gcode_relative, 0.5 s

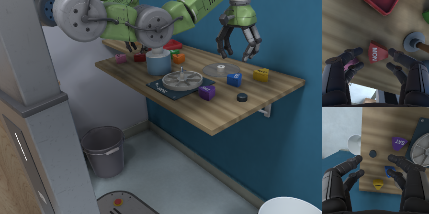R 425 -315 168, 0 0 -100, 0 100 0, 53, tips 18 -35 146, 18 34 147, -18 34 147, -18 -34 147. L 533 294 60, 0 0 -100, 18 -98 0, 53, tips 18 34 146, 18 -35 147, -18 -35 147, -18 35 147. Base. Camera -315 -739 463, 59 64 -49, 70 -71 -9

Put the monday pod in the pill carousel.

T1 G91 G1 X0.0 Y0.0 Z0.0 A0.0 B0.0 C0.0 S53.6
T2 G91 G1 X0.8 Y-0.1 Z-25.6 A0.0 B0.0 C0.0 S35.9
T2 M100 (thumb) 0.0 -6.5 -0.4
T2 M100 (index) 0.0 8.4 -0.9
T2 M100 (middle) 0.0 8.4 -0.9
T2 M100 (ring) 0.0 -8.4 -0.9
